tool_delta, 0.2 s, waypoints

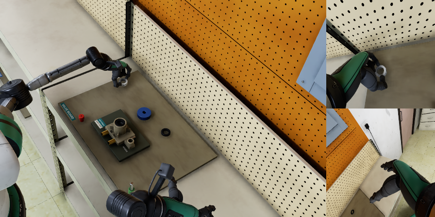R 135 827 472, 29 56 78, 82 28 -51, 96, tips 15 -12 123, 21 106 124, 4 106 125, -13 107 122, -28 104 102. L -71 1224 1240, 22 96 -15, -55 -1 -84, 20, tips 17 -22 107, 17 -70 108, 6 -44 64, -9 -41 57, -21 -41 52. Base. Camera 1261, 6 74 67, 100 -8 0

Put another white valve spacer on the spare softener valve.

R500500500500500500500 L518518476500500498485t500494498i501507498m500499499r499499499l500500499 B500500500
